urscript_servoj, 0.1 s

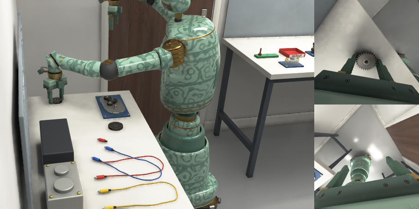R joints 126 46 -94 97 156 -128 98, 493 -242 248, 0 0 -100, 0 -100 0, 110. L joints 89 35 -77 54 113 -108 23, 637 335 12, 0 0 -100, -49 -87 0, 57. Torso joints 265. Base. Camera -62 2043 948, 10 -88 -46, -99 -15 7
servoj([2.2078, 0.8056, -1.6375, 1.6936, 2.7163, -2.2382, 1.7164]) # right
rq_move(0) # right
servoj([1.5469, 0.6086, -1.3505, 0.9397, 1.9705, -1.8793, 0.4024]) # left
rq_move(123) # left
set_torso([0.265])
set_base([0.000, 0.000, 0.0000])

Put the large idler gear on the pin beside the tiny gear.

servoj([1.5503, 0.6073, -1.3522, 0.9381, 1.9706, -1.8855, 0.4051]) # left
rq_move(146) # left
set_base([0.000, 0.000, -0.0002])
